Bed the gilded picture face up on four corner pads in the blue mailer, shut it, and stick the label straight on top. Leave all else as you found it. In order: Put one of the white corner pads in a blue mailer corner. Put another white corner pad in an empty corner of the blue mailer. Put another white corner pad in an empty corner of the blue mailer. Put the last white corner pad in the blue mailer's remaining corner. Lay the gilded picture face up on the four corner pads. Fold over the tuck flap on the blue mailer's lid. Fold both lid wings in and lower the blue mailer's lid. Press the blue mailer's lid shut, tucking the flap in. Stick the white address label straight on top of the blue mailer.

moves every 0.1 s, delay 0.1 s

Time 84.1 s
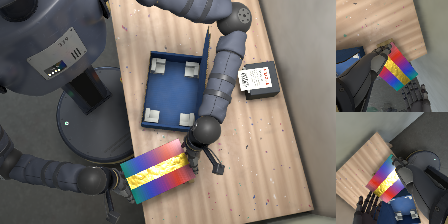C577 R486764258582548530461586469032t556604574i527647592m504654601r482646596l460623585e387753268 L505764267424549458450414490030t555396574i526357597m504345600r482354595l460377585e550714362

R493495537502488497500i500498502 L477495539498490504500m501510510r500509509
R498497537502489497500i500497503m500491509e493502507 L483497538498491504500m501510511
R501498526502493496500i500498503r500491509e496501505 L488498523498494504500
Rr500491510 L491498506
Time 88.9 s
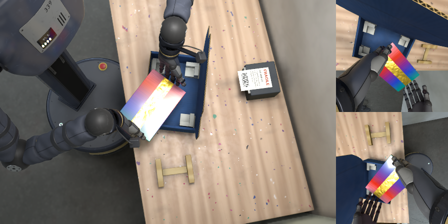C577 R486762309558549565480586453030t556604574i527644597m505653602r482645597l460623585e394753274 L498762326453549427461414467030t555396574i527357596m504347602r482355597l460377585e519712432

B493500515
B494500514
Rm500491509 B495500512
B495500510
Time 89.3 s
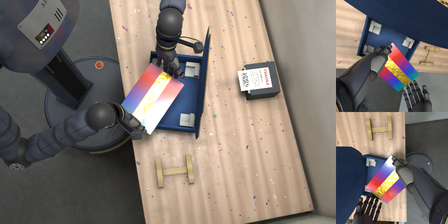C577 R486762314555549568483586452030t556604574i527644597m504653602r482645597l460623585e395753275 L498762332456549425462414466029t555396574i527357596m504347602r482355598l460377585e514712439

B496500509
B497500507
B498500506
hold
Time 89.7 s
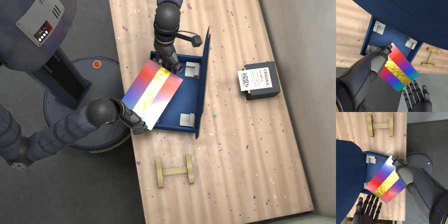C577 R486762317553549569484586452030t556604574i527644597m504653602r482645597l460623585e396753276 L497762335459549424463414465029t555396574i527357596m504347602r482355598l460377585e510712443

B499500502
B499500501
Rr501490510 B498500503
B497500506
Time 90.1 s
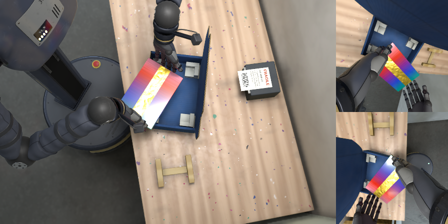C577 R486762318552549570484586451030t556604574i527644597m504653602r482645597l460623585e397753276 L497763336459549423464414464029t555396574i527357596m504347602r482355598l460377585e509712444

B496500509
Rm501491509 Lm501511512 B495500511
B495500513
B494500515
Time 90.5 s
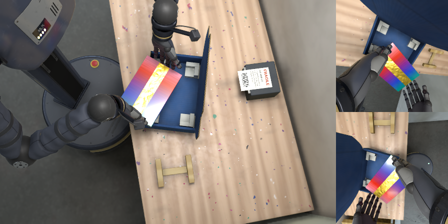C577 R485762321551549571485586451030t556604574i527644597m504653602r482645597l460623585e397753277 L496763339461549422464414463029t555396574i527357596m504347602r482355598l460377585e506712447

Lm501512512 B493500516
Rr500490511 Lm501513513 B492500516
Lr500507507 B492500517
Lm501514513 B493500517
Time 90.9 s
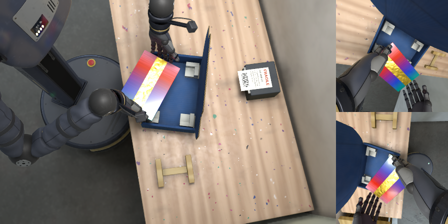C577 R485763326547549573488586451030t556604574i527644597m505654602r483645597l460623585e399753278 L495763345464549421466414462030t555396574i527357596m504346602r482355598l460377585e499712453

Rm500491509r500490510 B493500517
Lm501514512 B493500515
Lm501512511 B494500514
Rr501491509 Lm501511510 B495500512
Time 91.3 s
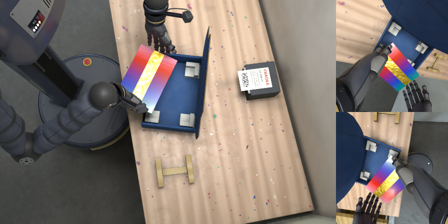C577 R484763332543549576490586450030t556604574i527644597m504654602r482645597l460623585e400753279 L493763351469549419468414460029t555396574i527357596m505347603r482356598l460377585e492712459

B495500510
B496500507
Rr501490509 B498500504
hold
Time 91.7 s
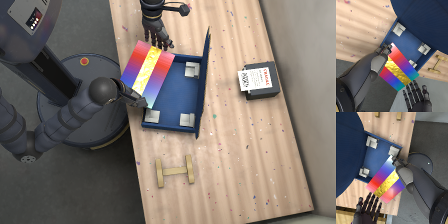C577 R483762335541549577492586450030t556604574i527644597m504654602r482645597l460623585e401753280 L491762355471549418469414459029t555396574i527357596m505347602r482355597l460377585e487712463

Rr501489510 B499500502
Lm500511511 B499500503
B498500506
B496500509
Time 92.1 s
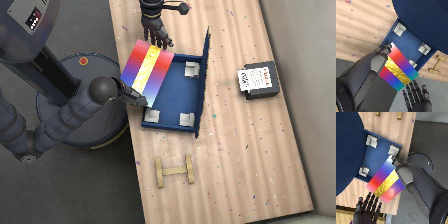C577 R483763336541549577492586450030t556604574i527644597m504653602r483645597l460623585e401753280 L491763355472549418470414459029t555396574i527357596m505347602r483355597l460377585e486712463

Rr500489511 B494500511
B494500513
B494500515
Rm501491509 B493500516
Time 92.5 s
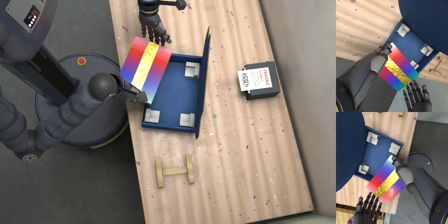C577 R482762339538549578494586449030t556604574i527644597m504653602r482645597l460623585e402753281 L489762359474549417471414458030t555396574i527357596m504346601r482355597l460377585e481712467

B492500517
Rr501490510 B492500517
Lr500507508 B493500517
Lm501512512 B493500516
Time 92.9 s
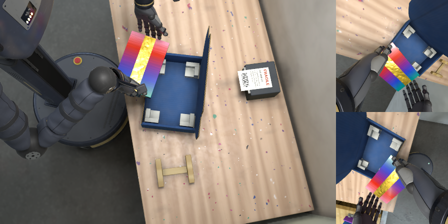C577 R480762345534549580496586449030t556604574i527644597m504653602r482645597l460623585e403753283 L487763365478549416473414457030t555396574i527357596m504346601r482355597l460377585e473712472

B493500516
B494500514
B495500513
B495500510
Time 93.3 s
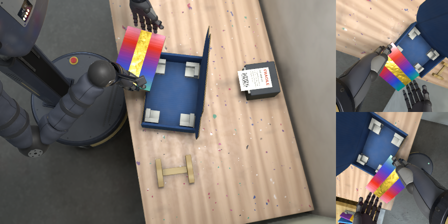C577 R479762350531549582498586449030t556604574i527644597m505653602r483645597l460623585e405753284 L484762370482549415475414456030t555396574i527357596m504346601r482354597l460377585e466712477

Rm500492509 Lm501513512 B496500508
B497500505
Lm501513513 B499500503
Rm500492508r500489511 B499500502
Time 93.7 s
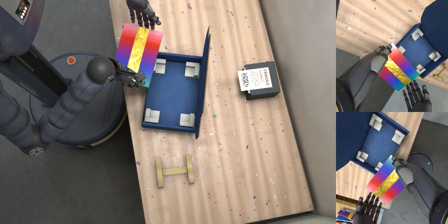C577 R477762352529549582500586449030t556604574i527644597m505654602r483645597l460623585e405753285 L482762373484549414476414455030t555396574i527357596m504347602r482355597l460377585e461712479

Rm500493508 Lr499507507 B499500503
Lr499506507 B497500506
Rm500491509 B496500510
Rm500488512 B494500513
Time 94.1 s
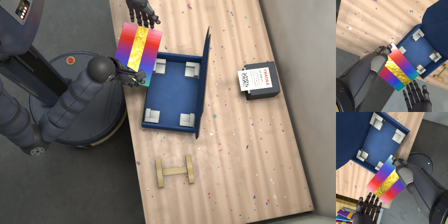C577 R477763353528549583500586449030t556604574i527644597m504654601r482645597l460623585e405753285 L482763374485549414477414455030t555396574i527357596m504346602r482355597l460377585e459712480

Lm501513512r500507507 B493500515
Rm500491508 B493500516
Rm500491508 B493500516
Rm500493507 Lr500506506 B493500516
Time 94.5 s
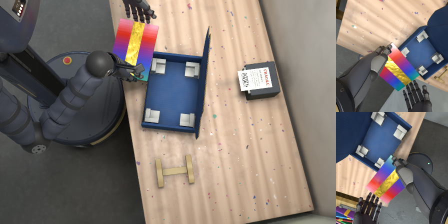C577 R475762358524549584502586449030t556604574i527644597m504653603r482645598l460623585e406753287 L479762379489549414479414454030t555396574i527357596m504346602r482355597l460377585e452712483

Rm500492508 Lr500507506 B493500515
B494500513
Rm501492508 Lm500513512r500507507 B495500511
Lr500508508 B497500508
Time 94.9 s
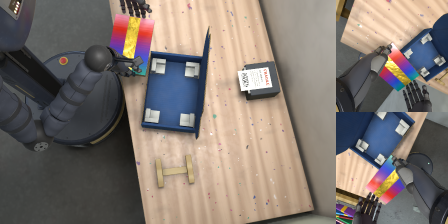C577 R472762362520549585505586449030t556604574i527644597m504653602r482645598l460623585e407753288 L475762383493549413480414453030t555396574i527357596m505347602r482355597l460377585e444712487

B498500504
hold
Rr501490510 Lr500508508
Lm500513513
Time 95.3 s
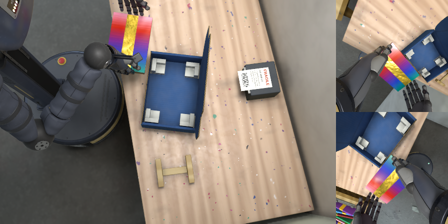C577 R472762364519549585505586449030t556604574i527644597m504653602r482645598l460623585e408753289 L474763385494549413481414452029t555396574i527357596m504347602r482355597l460377585e441712488

Lr500509509
hold
Rr501489510
hold
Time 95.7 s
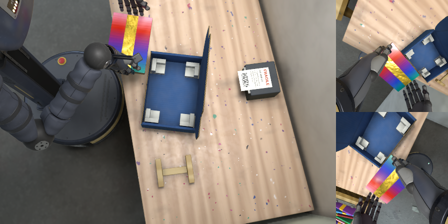C577 R472762364519549585505586449030t556604574i527644597m504653602r482645597l460623585e408753289 L474763385494549413481414452029t555396574i527357596m504347602r482356598l460377585e442712488

Lm501512512
hold
Lm501512511r500508508
R499498509 L498497491m501511511
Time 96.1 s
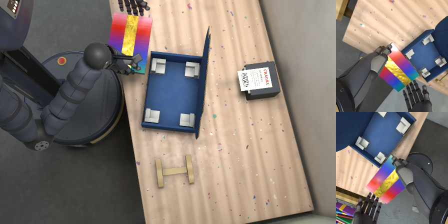C577 R472762364519549585505586449030t556604574i527644597m504653602r483645597l460623585e408753289 L474763385494549413481414452029t555396574i527357596m504347603r482356598l460377585e442712488

R500497511507500500500 L498496487493499501500m501511510
R500497512508499500500 L497496486492499501500m501512511r500508509
Ri500501499m500491510 L497496487m501513512r500508510
Rr500488512 L497497488493500500500m501515515
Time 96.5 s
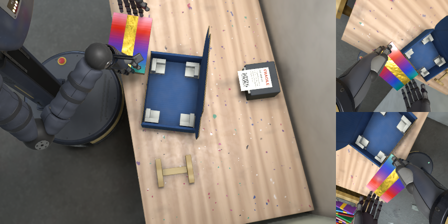C577 R472762365518548586505587451031t556604574i527644597m505656599r483647594l460623585e408753289 L474762384495548413482413453031t555396574i527357596m504344598r482352594l460377585e442713488

Ri500501499m500489512r500488513 L498497489m501515515r500512513
Rm500487514r500485515 Lr500513513
R499497510507500499500i500499501r500484516 Lm501516516r500513513
Rm500486515r500485515 Lm501516516r500512512
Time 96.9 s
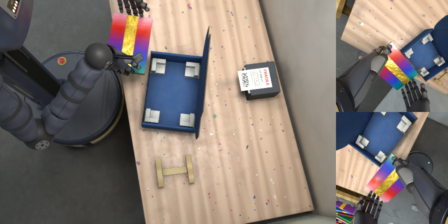C577 R472762365518548586505587450032t556604574i527645595m504657598r482648593l460623585e408753289 L474762384495548412482413454031t555396574i527357596m504344599r482353595l460377585e442713487

Rm501485516 Lm501517516
R500498509i500500499m501485516r501485515 L498497488m501517517r500513513
R510499500m501484516r501485516 L508498478m501518517r500513514
R523500488i499499500m501485516r501484516 L521499466m501518517r500514514
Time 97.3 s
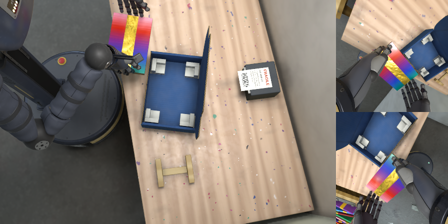C577 R472762364518548586505587451032t556604574i527644596m504656599r482647594l460623585e408753289 L475762383495548413482414453031t555396574i527357596m504345599r482353595l460377585e442713487

R532501480507500498500i500500501m501484516r501483517 L529500458m501519518
R534502478m501484516 L530502456493500500500m501520518
R532502479r501482517 L529502456m501520518r500515514
R531502480i500500499m500484516r501482517 L528502457492500499500m501520518r500515514
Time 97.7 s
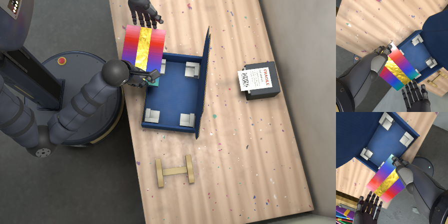C577 R485764351518548586506587450031t556604574i527644597m505655600r482647595l460623585e411750284 L488764371495549413482414453030t555396574i527357596m504345600r482354596l460377585e451717476

R531503481507499498500i500500499m500483516r501481517 L528502457m501520518r500515514e519509464
R531505481 L528503456e518507463
R532508481507500498500i500501498r501481517 L529505456
R531510482m501482516 L528508456492500500500m501520518r500515514
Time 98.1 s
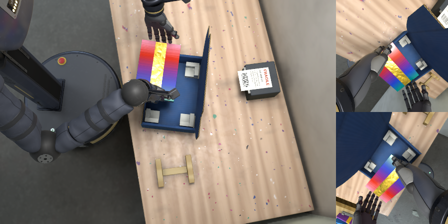C577 R498767338518548586507586450029t556604574i527642599m504654601r482645597l460623585e417746279 L501767359495549413481414453030t555396574i527357596m504346601r482355597l460377585e460719461

R528516486507500498500 L524514459
R524522490i500503496 L519520463492499499500
R514524499i500503495 L510523471r500515514
R506521508i500503495m500483515 L501521480492500500500
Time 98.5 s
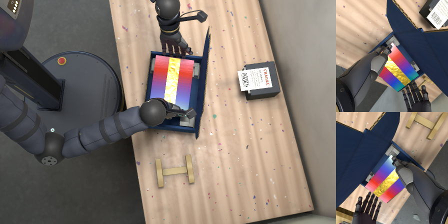C577 R509775327519549585507586450029t556604574i527641600m505653602r482644598l460623585e421744278 L512775348496548413480414453030t555396574i527357596m505346602r482355597l460377585e465722446

R500514514i500503494 L496511485m500520518r500515514
R499504515i500504493r500483515 L495501486
Ri500505492
Ri500505491 Lm501519517
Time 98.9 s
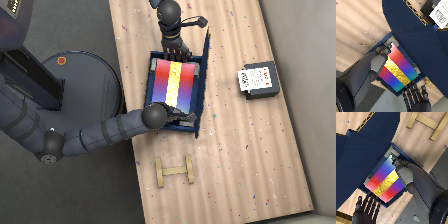C577 R510780326519549585507586449029t556604574i527642599m504653602r482644598l460623585e420745279 L513781347497548413480414453029t555396574i527357596m504347603r482355598l460377585e464725443

Ri500505490m501484514
R501502512507499499500i501503496 L495499485493499501500m501518516
R501507511507498499500i500499500r501484514 L495502485494498501500
R500508511506498499500i500496505 L495504485495499501500
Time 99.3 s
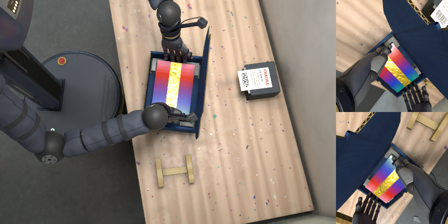C577 R510782326518549585508586449031t556604574i527648591m504652603r482643599l460623585e421745279 L513782347498549413480414452029t555396574i527357596m504347603r482356598l460377585e464725442

R500507511i500496505r501485513 L495504486r500513513
R500506511r501486513 L495505487494500500500
R500507512506499500500m501486513 L496505488494500500500r500512512e498504496
R499507512505499500500r502487512 L497505489m500517514r500510510
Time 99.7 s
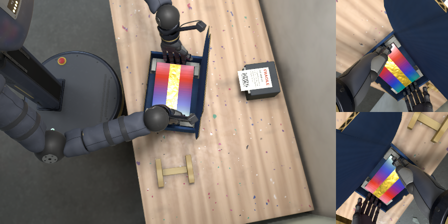C577 R510785325517549585508586449029t556604574i527643597m504651604r482643600l460623585e420745279 L512786347498551414481415450029t555396574i527357596m504348604r482356599l460377585e463726441

R499508511505500499500m501487512r502486512 L497505489495500500500r500510510
R500507511505500499500m501488511 L496505489r501511510
R500506510 L497504489m500514512r501511510
R500503509505500500500m500490510r501488510 L498501490495501501500m501513511r501511509
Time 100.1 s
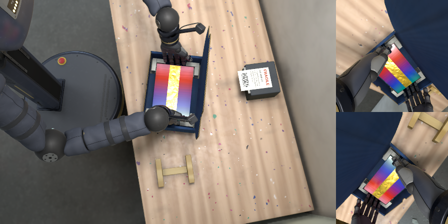C577 R510789325517551585508585448028t556604574i527643597m505651605r483642601l460623585e420745280 L512789347499552414481416449028t555396574i527357596m504350605r482358601l460377585e463726440

R500500509504501501500m500490509r500489510 L499499492
R500499507504501501500m499490509r500490509 L500498493495501502500m500511509r501510508
R500499506504501501500m499489509 L500498494r501508507
Rm499491508 Li499501501r501507506
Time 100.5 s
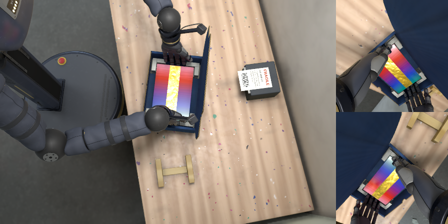C577 R510790325517551584507585447028t556604574i527643597m505650606r483641602l460623585e421745280 L513790347497552415482416449027t555396574i527357596m505351607r482360602l460377585e463726439

Rr500491508 L499498494m500509507r501506505
R500498506504500500500m498492507r500492507 Li500500501m500508507
Rm498493506 Lm500507506r501505504
Rr500493506 Li500499500m500507506r501504503
Rm499494505 Lm500506505r501503503
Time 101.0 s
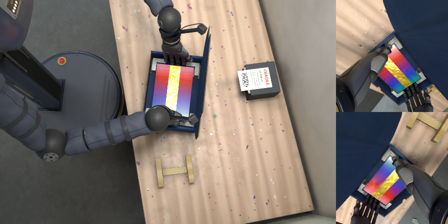C577 R510790325517552584506585447028t556604574i527643597m505649607r482641602l460623585e421745280 L513790347497552415482416450027t555396574i527357597m504351606r482359601l460377585e463726439

Rm499495504r501495505 L499497495m500506505r501503503
R500498506m499496504r501496504 L499497495m500506505r501503503
R500498505m499497503r501496503 L499497495m500506506
R500497504m499497503r501496504 Lr501503504
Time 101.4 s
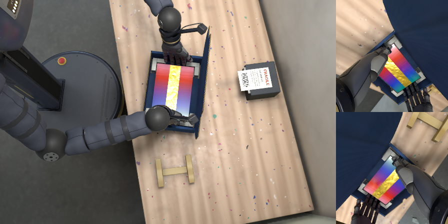C577 R510789325517551584506585447028t556604574i527643597m504650605r482642600l460623585e421745280 L513789347497551414482415450028t555396574i527357597m505349604r482357599l460377585e463726439

Rm499497503r501497503 L499497495
R500497504m500497503r501496504 L499496495m500505505r500503503
R500497504m500497503r502497503 Lm500504505
R500495504m500497503 L499494496r500503503
